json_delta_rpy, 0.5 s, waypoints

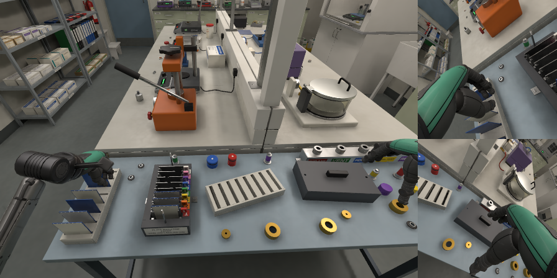R 360 -424 276, 0 1 -100, 100 0 0, 96, tips 15 -12 123, 21 106 124, 4 106 125, -13 107 122, -28 104 102. L 460 288 172, 5 -1 -100, -100 -3 -5, 9, tips 15 -35 125, 23 -59 126, 7 -58 125, -10 -41 65, -22 -40 58. Base. Head -2 41. Camera 85 -3 648, 75 -3 -66, -4 -100 0

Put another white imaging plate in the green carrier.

{"right": {"position": {"x": 0.0, "y": -0.6, "z": -0.2}, "thumb": {"thumb_x": 0.0, "thumb_y": 0.1, "thumb_z": 0.0}, "index": {"index_x": 0.0, "index_y": -0.1, "index_z": 0.0}, "ring": {"ring_x": 0.0, "ring_y": -0.1, "ring_z": 0.0}}, "left": {"position": {"x": 8.1, "y": 116.4, "z": -25.9}, "rotation": {"roll": 0.8, "pitch": 2.4, "yaw": -1.5}, "thumb": {"thumb_x": 0.1, "thumb_y": -0.5, "thumb_z": 0.1}, "index": {"index_x": 0.0, "index_y": 0.1, "index_z": 0.0}, "ring": {"ring_x": 0.0, "ring_y": -0.1, "ring_z": -0.8}, "little": {"little_x": 1.0, "little_y": 1.0, "little_z": 1.0}}, "base": {"forward": 0.0, "left": 0.1, "turn_left": 0.0}}
